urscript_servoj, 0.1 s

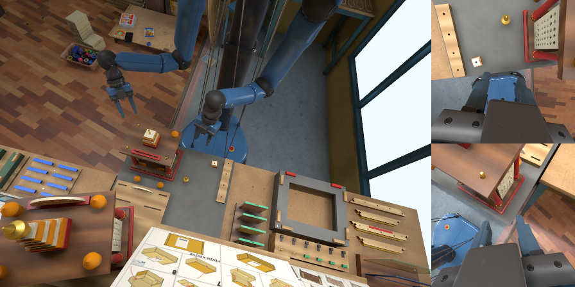R joints 50 2 111 37 -108 -76, 407 -403 986, 44 37 -82, 64 -77 0, 44. L joints -39 11 106 -5 -104 20, 443 -57 987, 22 -8 -97, -30 -95 0, 45. Torso joints 778. Base. Camera 887 -8 1822, -47 1 -89, -22 97 13
servoj([0.8656, 0.0285, 1.9408, 0.6485, -1.8917, -1.3251]) # right
rq_move(136) # right
servoj([-0.6840, 0.1899, 1.8533, -0.0846, -1.8204, 0.3447]) # left
rq_move(133) # left
set_torso([0.778])
set_base([0.000, 0.000, 0.0000])

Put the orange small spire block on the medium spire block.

servoj([-0.6402, 0.1326, 1.7983, -0.1047, -1.7268, 0.4610]) # left
set_base([0.000, 0.000, 0.0002])
